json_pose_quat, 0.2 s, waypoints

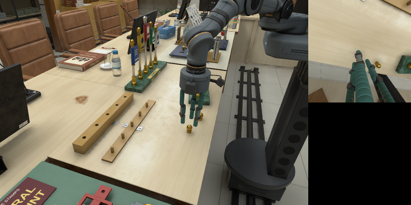R 399 557 63, 0 0 -100, 87 -50 1, 40. Base. Camera 294 1225 535, 30 -80 -52, -94 -35 0
{"arm": {"position": [0.399, 0.557, 0.063], "rotation": [0.002, 0.866, 0.500, 0.001], "gripper": 0.040}, "base": [0.000, 0.000, 0.000]}

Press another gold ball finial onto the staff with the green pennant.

{"arm": {"position": [0.398, 0.557, 0.042]}}
